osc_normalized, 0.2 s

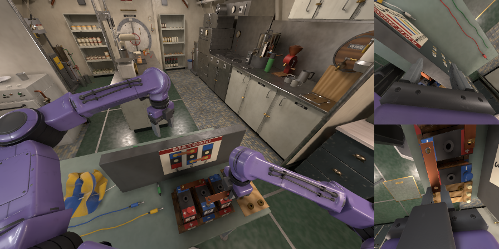R 360 -106 173, -1 -1 -100, 88 48 -1, 22. L 502 199 323, 0 0 -100, 88 -48 0, 66. Base. Head 12 41. Camera 133 18 693, 74 16 -65, 21 -98 0

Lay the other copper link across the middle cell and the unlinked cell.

[0.002, -0.002, -0.023, 0.003, 0.002, 0.005, 0.80, 0.000, 0.000, 0.000, 0.000, 0.000, 0.000, -0.40, 0.000, 0.000, 0.000, 0.000, 0.000]
